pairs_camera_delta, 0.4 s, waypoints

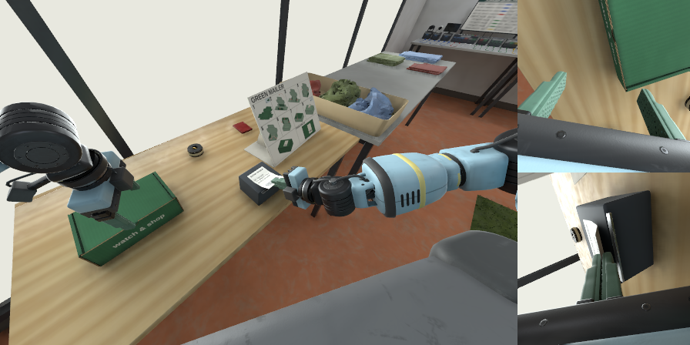R 57 32 565, -59 -11 80, 34 86 37, 0. L -296 74 398, -5 57 82, -27 -80 54, 90. Base. Head -15 46. Camera 529, 0 -70 -72

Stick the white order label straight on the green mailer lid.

R: position x=-2 y=-34 z=-30 rotation rx=+0.1 ry=+0.0 rz=+0.1 grip=+3 | L: position x=+0 y=+0 z=-1 | base forward=+0 left=+0 turn_left=+0.0
